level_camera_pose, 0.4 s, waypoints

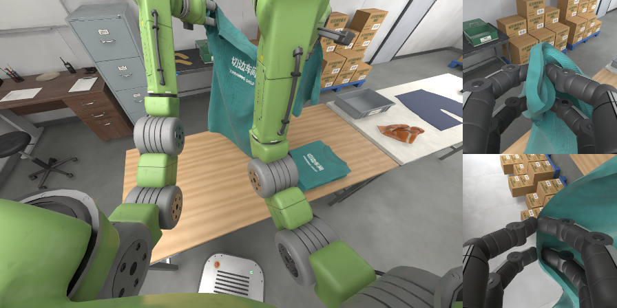R 193 125 464, 49 37 79, -27 93 -27, 0, tips 18 -7 144, 18 5 144, -18 8 144, -18 -8 145. L -79 125 695, 36 31 88, 92 0 -38, 1, tips 17 10 145, 18 -7 143, -18 -9 144, -18 7 144. Base. Head 10 52. Camera 1643, 0 79 61, 100 0 0
R548531366549537579473593473000t500500500i500500500m500500500r500500500 L480531424536531588592500462001t500500500i500500500m500500500r500500500 B500500500 E500500

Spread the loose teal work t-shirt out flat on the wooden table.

R549531366549537579473593473000t500522487i500469479m500468479r500533478 L481531424536531588592500462000t501477487i500530481m500532480r500469481 E501500
